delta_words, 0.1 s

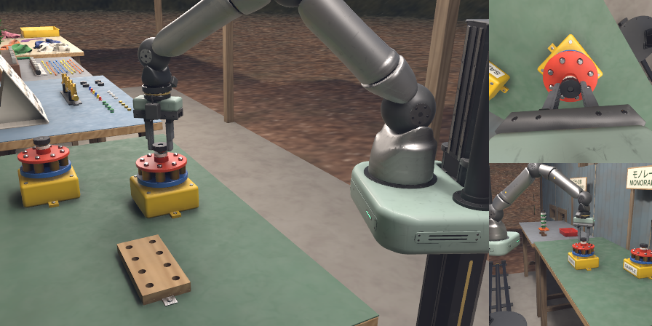R -210 368 1108, 0 100 0, 98 0 -18, 38. Base. Camera 527, 0 35 94, 100 0 0

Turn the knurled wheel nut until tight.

R away 1 cw 26 close 38 B500500500
